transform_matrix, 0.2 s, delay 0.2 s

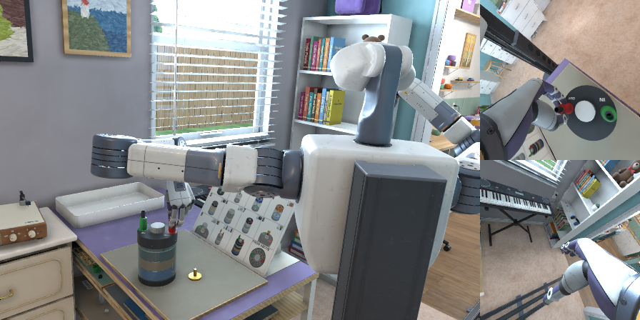R 606 -179 490, 0 0 -100, 100 0 0, 96, tips 15 -12 123, 21 106 124, 4 106 125, -13 107 122, -28 104 102. L 322 482 214, 22 13 -97, 82 51 26, 17, tips 14 -29 124, 25 -61 126, 6 -62 125, -10 -41 57, -21 -40 52. Camera -760 261 710, 97 2 -26, 4 -100 7
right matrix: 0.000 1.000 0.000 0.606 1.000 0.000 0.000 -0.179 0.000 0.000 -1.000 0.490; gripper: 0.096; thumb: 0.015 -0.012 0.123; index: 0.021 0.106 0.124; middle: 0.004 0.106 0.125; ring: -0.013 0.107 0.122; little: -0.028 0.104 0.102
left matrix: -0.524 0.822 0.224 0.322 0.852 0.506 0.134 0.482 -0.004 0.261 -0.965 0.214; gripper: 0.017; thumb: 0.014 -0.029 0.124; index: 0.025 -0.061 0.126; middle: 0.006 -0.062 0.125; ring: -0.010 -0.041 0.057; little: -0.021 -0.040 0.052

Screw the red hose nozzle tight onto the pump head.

right matrix: 0.001 1.000 0.000 0.606 1.000 -0.001 0.000 -0.179 0.000 0.000 -1.000 0.490
left matrix: -0.440 0.867 0.236 0.322 0.898 0.425 0.111 0.482 -0.004 0.261 -0.965 0.213; gripper: 0.033; thumb: 0.015 -0.021 0.124; index: 0.024 -0.072 0.125; middle: 0.006 -0.072 0.125; ring: -0.010 -0.040 0.061; little: -0.021 -0.040 0.055
